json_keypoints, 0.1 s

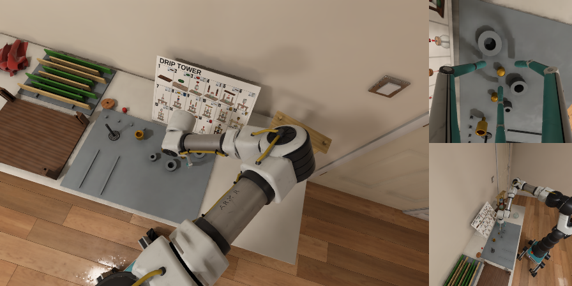R 305 -547 37, 0 0 -100, -21 98 0, 77, tips 0 -45 200, 39 22 200, -39 22 200. Base. Camera 44 -344 1001, 20 -33 -92, -69 -72 10
{"arm": {"points": [305.6, -546.8, 157.5, 315.4, -594.5, 37.5, 295.3, -499.4, 37.4], "thumb": [0.0, -45.2, 199.8], "index": [38.7, 22.3, 199.6], "middle": [-39.2, 22.4, 199.5]}, "base": [0.0, 0.0, 0.000]}

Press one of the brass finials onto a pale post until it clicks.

{"arm": {"points": [305.7, -546.1, 146.2, 313.6, -583.5, 26.3, 297.9, -509.2, 26.2], "thumb": [0.0, -33.2, 199.8], "index": [28.8, 16.3, 199.6], "middle": [-29.2, 16.4, 199.5]}, "base": [-0.1, -0.1, 0.000]}
